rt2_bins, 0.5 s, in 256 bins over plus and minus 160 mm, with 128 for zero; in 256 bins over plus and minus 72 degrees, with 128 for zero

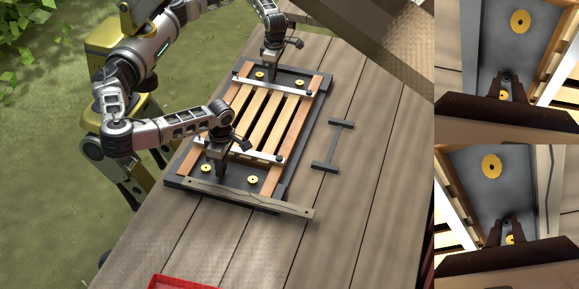R 403 -257 884, 0 0 -100, 0 -100 0, 21. L 403 245 885, 0 0 -100, 0 -100 0, 21. Base. Camera 874 -1475 2130, -28 70 -66, 93 36 -1

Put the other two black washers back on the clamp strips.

0 81 166 177 128 128 128 255 81 90 177 128 128 128 255 128 128 128
